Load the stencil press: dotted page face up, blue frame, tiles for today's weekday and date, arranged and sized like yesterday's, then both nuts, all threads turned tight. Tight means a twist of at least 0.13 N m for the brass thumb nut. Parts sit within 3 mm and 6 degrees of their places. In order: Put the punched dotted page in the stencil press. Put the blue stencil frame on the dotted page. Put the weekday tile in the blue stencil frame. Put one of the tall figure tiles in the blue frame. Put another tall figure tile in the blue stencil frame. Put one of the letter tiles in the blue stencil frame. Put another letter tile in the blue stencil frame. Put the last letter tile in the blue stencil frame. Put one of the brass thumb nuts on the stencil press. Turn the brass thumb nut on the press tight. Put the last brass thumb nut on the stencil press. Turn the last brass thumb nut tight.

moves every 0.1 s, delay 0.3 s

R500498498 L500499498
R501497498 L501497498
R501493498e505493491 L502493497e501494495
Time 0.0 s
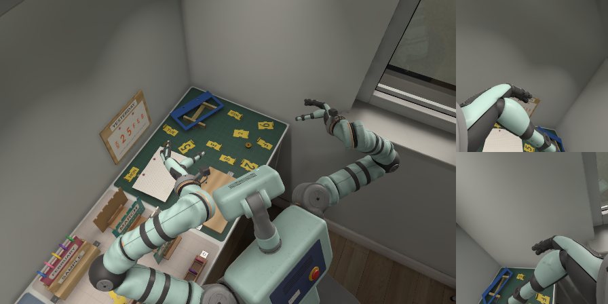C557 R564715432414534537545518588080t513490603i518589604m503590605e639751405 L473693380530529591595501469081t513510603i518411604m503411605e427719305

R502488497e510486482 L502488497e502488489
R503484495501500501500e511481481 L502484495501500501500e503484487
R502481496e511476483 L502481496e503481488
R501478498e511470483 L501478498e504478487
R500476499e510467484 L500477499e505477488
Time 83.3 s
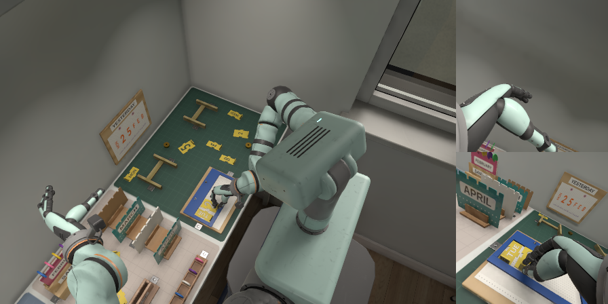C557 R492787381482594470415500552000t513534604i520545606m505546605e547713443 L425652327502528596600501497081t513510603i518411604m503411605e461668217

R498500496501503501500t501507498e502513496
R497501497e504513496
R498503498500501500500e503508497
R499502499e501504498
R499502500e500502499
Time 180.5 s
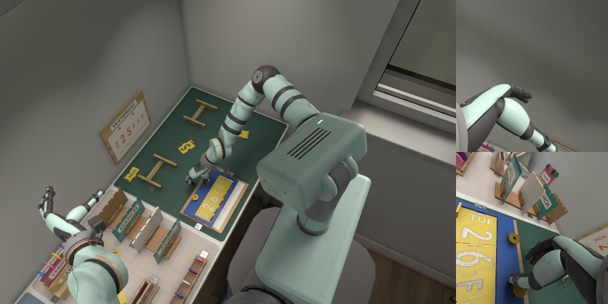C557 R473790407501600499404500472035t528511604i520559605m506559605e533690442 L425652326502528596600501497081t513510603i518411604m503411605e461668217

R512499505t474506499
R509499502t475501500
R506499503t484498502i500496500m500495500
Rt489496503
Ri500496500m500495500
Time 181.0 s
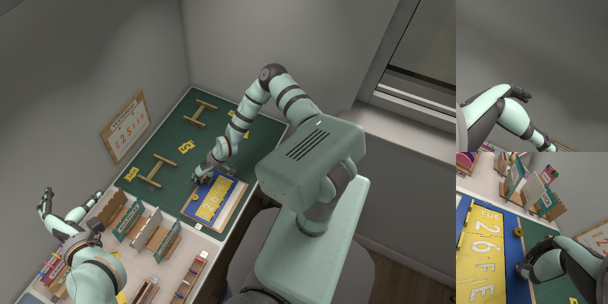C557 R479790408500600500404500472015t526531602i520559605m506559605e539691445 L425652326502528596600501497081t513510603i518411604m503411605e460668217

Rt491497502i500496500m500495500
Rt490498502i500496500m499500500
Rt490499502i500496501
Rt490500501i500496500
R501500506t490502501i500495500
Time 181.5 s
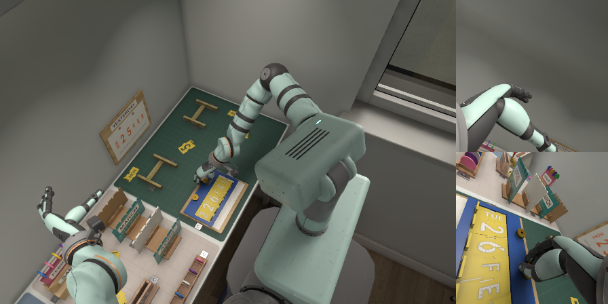C557 R480790407500600500404500472007t523534603i520554605m506554605e540691445 L425652326502528596600501497081t513510603i518411604m503411605e461668217

Ri500494500
Ri500495500
Rt490503499i499498499m500497499
Rt491511495i498495497m500493497
Rt492518491i497491496m500490496
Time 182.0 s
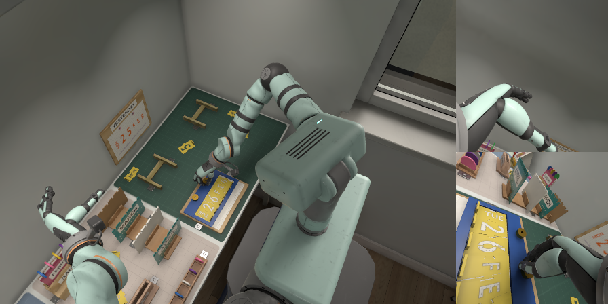C557 R481790407500600500404500472003t523536604i521548606m505555606e540691445 L425652326502528596600501497081t513510603i518411604m503411605e461668217

Rt493519491i498490496m500490496
Ri498490496
hold
hold
Rm499490496
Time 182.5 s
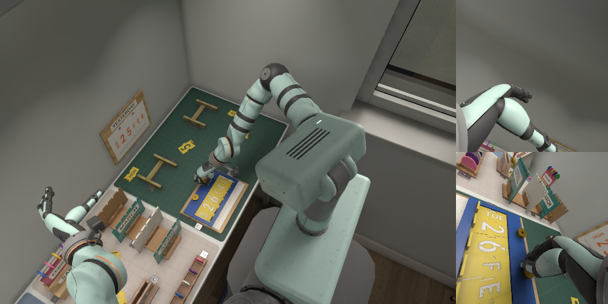C557 R481790407500600500404500471000t523539603i520547605m505554605e540691445 L425652326502528596600501497081t513510603i518411604m503411605e461668217

R501499506501507500500
R501499506501517500500e501503500
R501499506501528501500e503510500
R501499506501539501500e502518499
R502500506500546500500e497522496
R503500506501548500500e492524493
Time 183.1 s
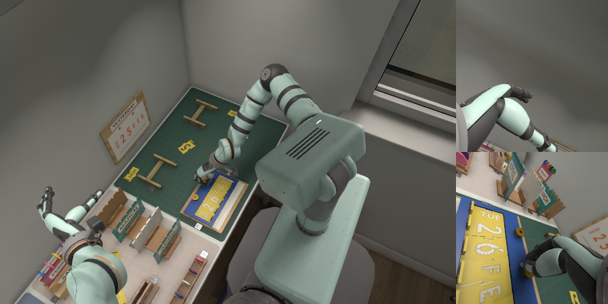C557 R481790407501600500402500478000t523539603i520547605m505554605e540691445 L425652326502528596600501497081t513510603i518411604m503411605e461668217

R504500506501548500500e489525490
R505500505501547500500e486525487
R506500504501541500500t493511494e485520487
R507500503501532500500
R507500502501519500500
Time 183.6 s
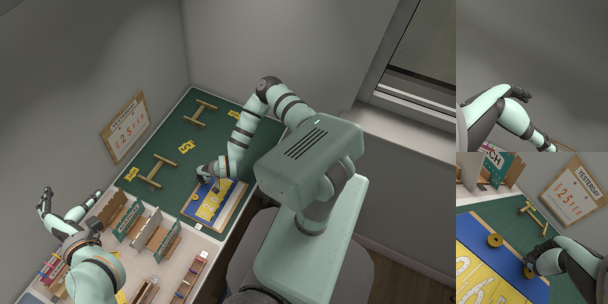C557 R479790408500600500420500561000t523545601i520546605m505553605e537703442 L424652326502528596600501498081t513510603i518411604m503411605e461668217

R507500502500508499500
hold
hold
R506498501t495509495
R506496501t494500499i498494497m500496498
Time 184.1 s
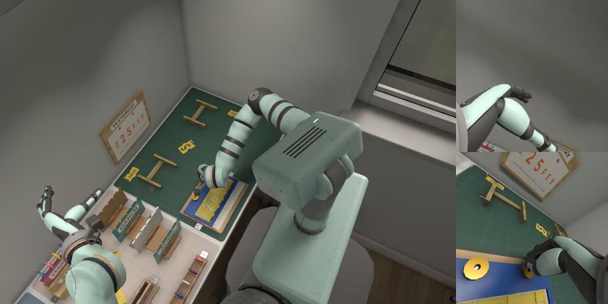C557 R479790409500600500458500591000t524545601i520549606m505553605e531710438 L425652327502528596600501497081t513510603i518411604m503411605e461668217

R506495501t491483504i500505500m500503500
R506494500t490474505i501512500m500508501
R506495500t489471505i501513500m501509501
Rt487471503i500509500m500506501
R502500501t490477500i499503500m500502500
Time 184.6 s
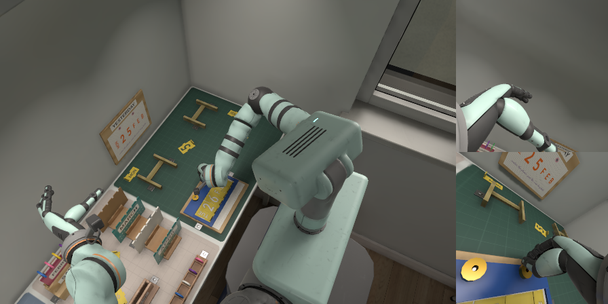C557 R480789409500600500458500591000t524543600i520550605m505554605e531709438 L425652327502528596600501497081t513510603i518411604m503411605e461668216

Rt497495500
Rt501503500
Rt503507500
R501498500
hold
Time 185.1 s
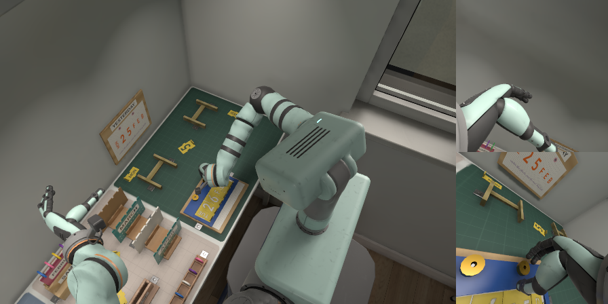C557 R481788409500600500459500591036t510512604i520561605m505561605e532709438 L425652327502528596600501497081t513510603i518411604m503411605e461668217

hold
hold
Rt500502500i500498500m500499500
Rt500503500m500498500
Rt501509498i499495499m500495498
Rt500501500i500499500m500499500
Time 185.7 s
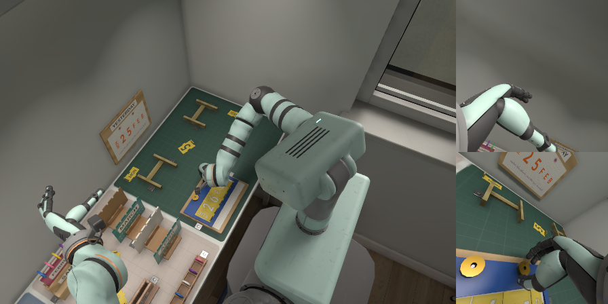C557 R481788409500600500459500591030t512518604i520561605m505561605e532709438 L425652327502528596600501497081t513510603i518411604m503411605e461668217

Ri500501500
hold
R501499500500499501500
R501499500500491501500
R501499500500480500500
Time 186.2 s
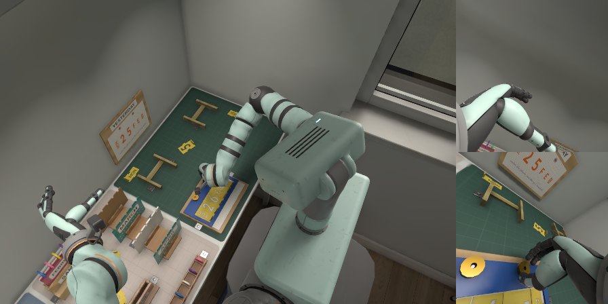C557 R481788409500600500459500591025t513521604i520558605m505558605e532709438 L425652327502528596600501497081t513510603i518411604m503411605e461668217

R501500500500468500500e513486511
R501501500500458500500
R501501500500454500500e517477513
R501500500500453500500
R501500500499452500500
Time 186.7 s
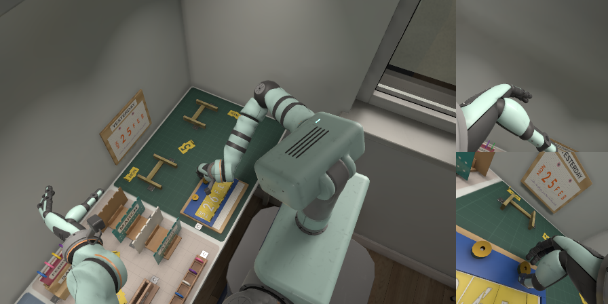C557 R480789409500600500428500569026t513520604i520559605m505559605e536705441 L425652327502528596600501497081t513510603i518411604m503411605e461668217

R501500500499454500500e503477504
R501500500500464500500
R501500500500475499500
R500499500499486499500
R500499500t500502500i500497500m500497500
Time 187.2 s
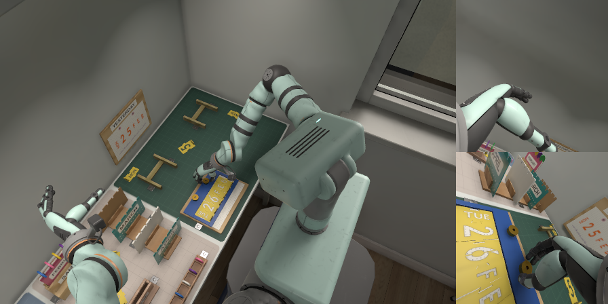C557 R481790409499600501401499489026t513520604i520559605m505559605e542693446 L425652327502528596600501497081t513510603i518411604m503411605e461668217

R501500500t500504500i500495500m500495500
Rm500495500
Rt500504500i500495500m500495500
Rt500501500i500499500m500499500
Rt501508498i499496499m500496498
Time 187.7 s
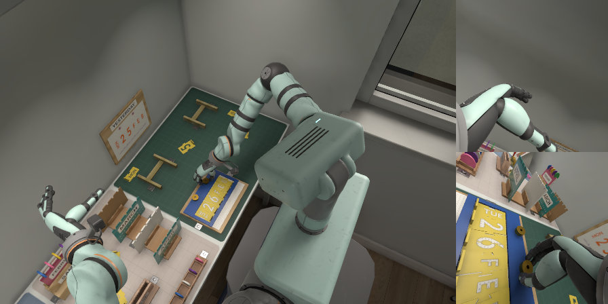C557 R481790409500600500404500471021t513522604i520556605m505555605e540691445 L425652327502528596600501497081t513510603i518411604m503411605e461668217

Rt502516495i499493497m500492496
Rt502521492i499490496m500490495
R501499500t502520493
Rt502520493i498490497m500490496
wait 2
R501499499500502501500
R501499499500510501500
R501499500500520500500
R501499500500532500500e501514499
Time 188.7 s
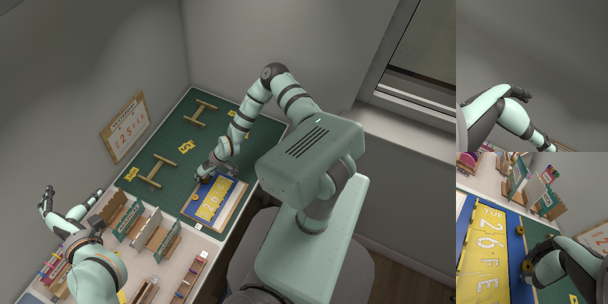C557 R481791409500600500404500472017t513524604i520554605m506553605e540691445 L425652327502528596600501497081t513510603i518411604m503411605e461668217

R500499500500542500500
R500499500501546500500t506518494i499491497m499491496
R501499500501546500500t509520493m498490496e489526490
R502499500501547501500t512520494
R502499500501545501500e482524485
